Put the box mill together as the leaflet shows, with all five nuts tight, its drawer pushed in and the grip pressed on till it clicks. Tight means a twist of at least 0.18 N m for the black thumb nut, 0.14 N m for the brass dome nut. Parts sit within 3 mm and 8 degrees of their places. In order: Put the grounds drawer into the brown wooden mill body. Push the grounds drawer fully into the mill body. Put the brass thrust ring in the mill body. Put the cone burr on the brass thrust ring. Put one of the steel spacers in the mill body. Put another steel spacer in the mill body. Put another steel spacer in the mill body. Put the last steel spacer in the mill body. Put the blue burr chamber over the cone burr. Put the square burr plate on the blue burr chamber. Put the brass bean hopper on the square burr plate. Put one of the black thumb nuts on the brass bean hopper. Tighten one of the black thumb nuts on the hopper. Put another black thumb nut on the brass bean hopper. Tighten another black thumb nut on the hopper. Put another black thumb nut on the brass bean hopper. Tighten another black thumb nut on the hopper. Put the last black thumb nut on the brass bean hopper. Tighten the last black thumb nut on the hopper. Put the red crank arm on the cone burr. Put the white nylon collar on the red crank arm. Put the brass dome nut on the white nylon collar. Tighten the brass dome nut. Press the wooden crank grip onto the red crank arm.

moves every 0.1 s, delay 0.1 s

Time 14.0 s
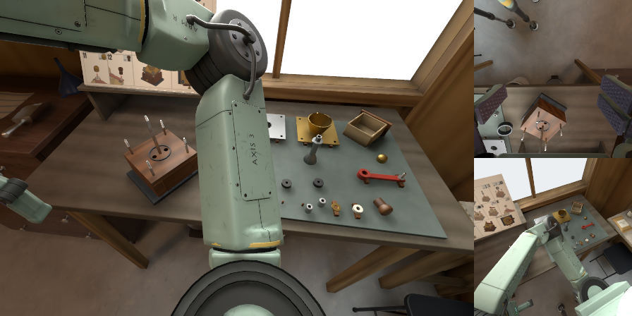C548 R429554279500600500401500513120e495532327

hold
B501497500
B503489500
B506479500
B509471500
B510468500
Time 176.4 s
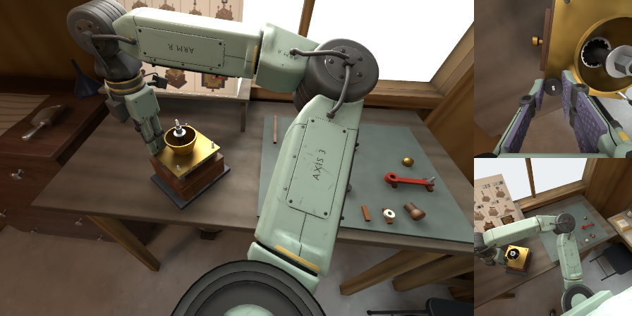C548 R447588342500600500569500428024e534540324

R500501500500552500510
R500501500500534500500
R500500500500513500500
hold
R500499500500500500500
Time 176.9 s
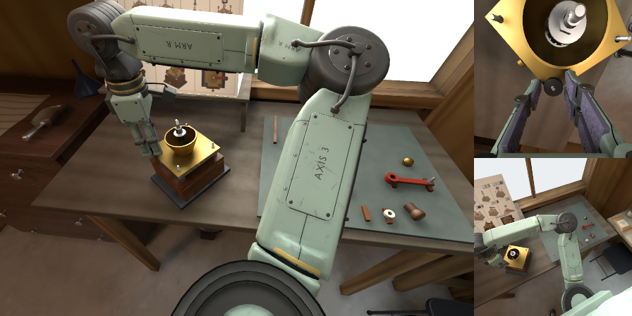C548 R447589342500600500516500401034e535536321

hold
hold
hold
R498500499500478500500
R496500498500455500500e497520512
R497501498500446500500e497526514
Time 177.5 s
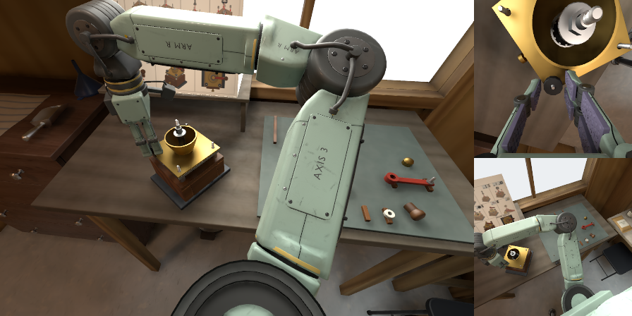C548 R446588342500600500546500411034e534540324

R500501498500445500500
R501500499500445500500
R502500500500446500500
R501501502500446500500e500507503
R500500503500445500500
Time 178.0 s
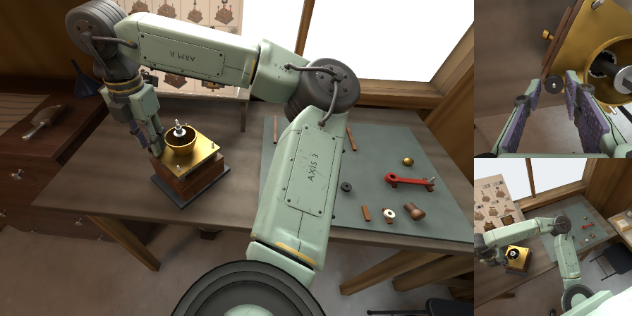C548 R446589341500600500600500499034e533549328

R500500502500445500500e499497499
R499500502500444500500
R499500501501445500500e499497499
R499500499500445500500e499499500
R500500498500444500500e500502501
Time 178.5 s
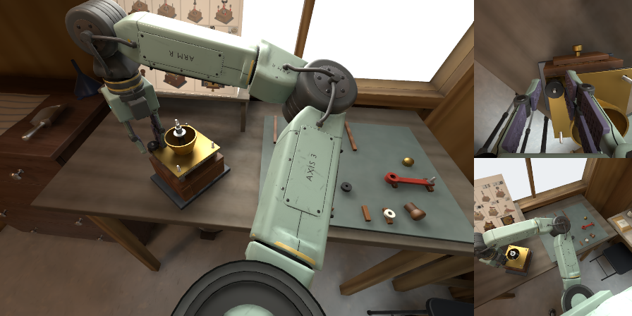C548 R446588342500600500554500584034e533549328

R500500499500445500500e501501500
R502500500500444500500e502500499
R504500499500444500500e504497497
R503500499500444500500e503500499
R502500500500445500500e502498499
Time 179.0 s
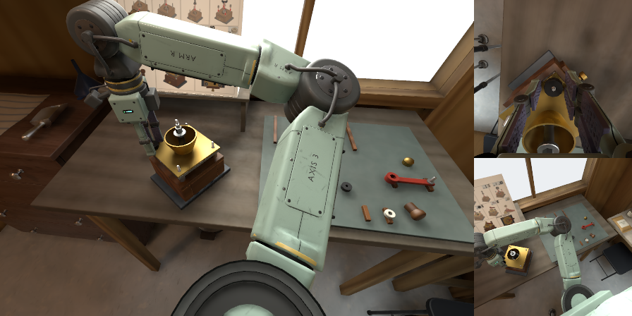C548 R447588341500600500468500595034e534549328

R500500501500445500500
R500500501500445500500e500500500
R500501501500445500500e500500500
R500500500500446500500e500495498
R500500500500445500500e499500500
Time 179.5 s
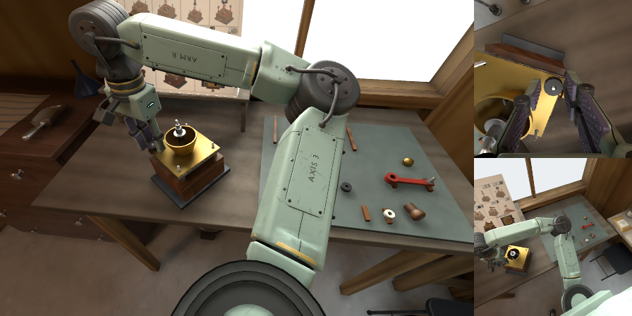C548 R447589342500600500403500524034e534550328

R500500500500445500500e499499500
R499500500500445500500e499501501
R499500500500445500500e500497499
R500500500500444500500e500500500
R500500500500448500466
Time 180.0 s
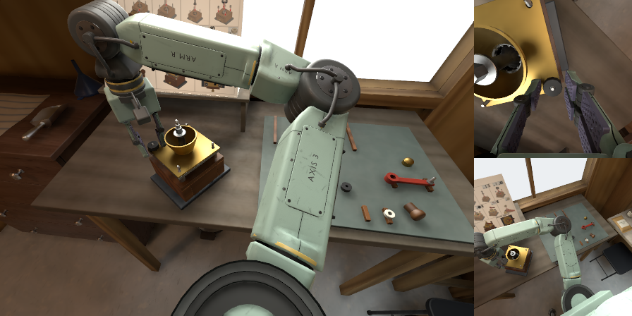C548 R447589342500600500427500431034e534549328

R500500500500467500500
hold
hold
hold
hold
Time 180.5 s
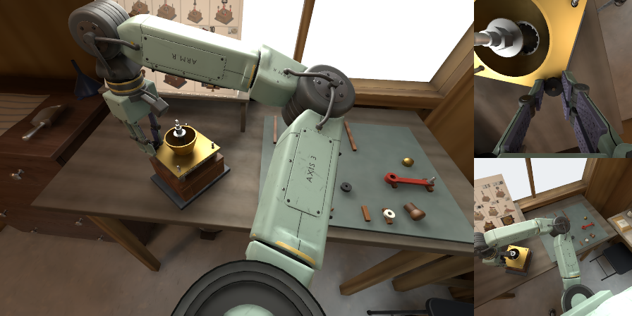C548 R447589342500600500450500413024e533552329

R499499499500504500500
R500499499500522500500
R500499499500542500500
R500499499500553500500e504478490
R500499499500555500500
